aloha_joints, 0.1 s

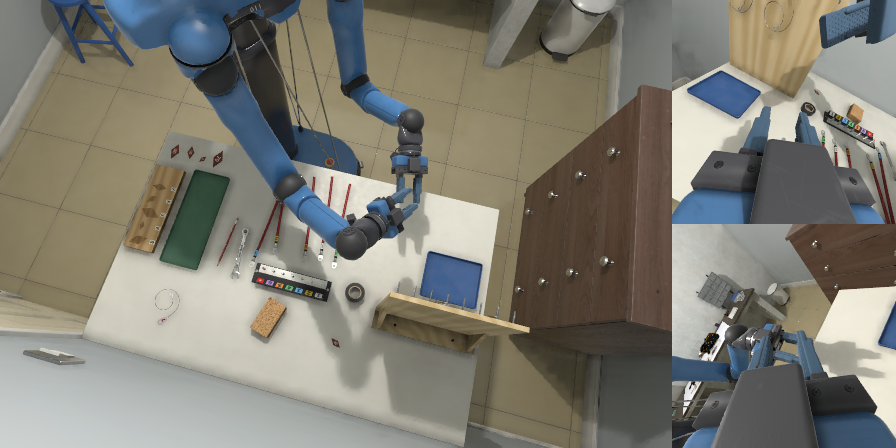R joints 4 39 90 75 -106 -19, 608 -47 1111, 2 93 -37, 82 -22 -52, 36. L joints -11 8 117 36 -63 -20, 591 -2 1001, 67 -66 -33, -65 -74 17, 38. Torso joints 614. Base. Camera 749 -440 2101, -21 20 -96, 69 73 0
[-0.190, 0.139, 2.043, 0.627, -1.103, -0.357, 0.40, 0.074, 0.684, 1.579, 1.308, -1.851, -0.333, 0.39, 0.614, 0.000, 0.000, 0.000]

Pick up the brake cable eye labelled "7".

[-0.191, 0.139, 2.042, 0.626, -1.101, -0.357, 0.40, 0.093, 0.666, 1.596, 1.306, -1.849, -0.321, 0.39, 0.614, 0.000, 0.000, 0.000]
